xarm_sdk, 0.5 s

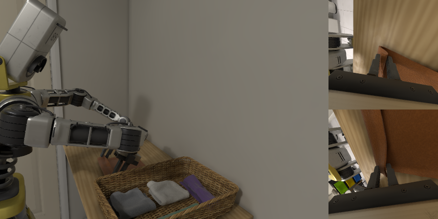R 392 -45 35, -52 4 -85, 85 -6 -53, 18. L 411 180 34, -52 4 -85, 85 -6 -53, 18. Base. Camera 53 -903 532, 55 81 -21, 83 -55 4
right.set_servo_cartesian([391.7, -45.1, 34.6, -148.3, -0.3, 85.5])
right.set_gripper_position(138)
left.set_servo_cartesian([411.4, 179.7, 34.3, -148.3, -0.3, 85.6])
left.set_gripper_position(142)
base.move(0.0, 0.0, 0.0)

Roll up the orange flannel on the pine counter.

right.set_servo_cartesian([413.7, -47.1, 43.9, -154.4, -0.2, 85.6])
right.set_gripper_position(231)
left.set_servo_cartesian([435.4, 176.2, 43.3, -154.3, -0.2, 85.6])
left.set_gripper_position(234)
